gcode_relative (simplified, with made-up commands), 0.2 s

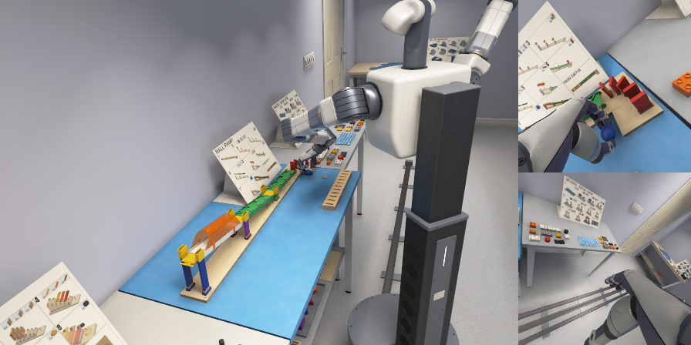R 409 -473 334, 0 0 -100, 100 0 0, 96, tips 15 -12 123, 21 106 124, 4 106 125, -13 107 122, -28 104 102. L 613 127 32, 0 0 -100, -68 -74 0, 25, tips 15 -26 124, 24 -66 125, 7 -67 125, -10 -40 61, -21 -40 56. Base. Camera -959 860 842, 87 -26 -42, -33 -94 -9

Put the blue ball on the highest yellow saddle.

T2 G91 G1 X0.0 Y0.0 Z0.0 A0.0 B0.0 C0.0 S10.2
T2 M100 (ring) 0.0 0.0 -1.3
T2 M100 (little) -0.4 0.5 -1.1
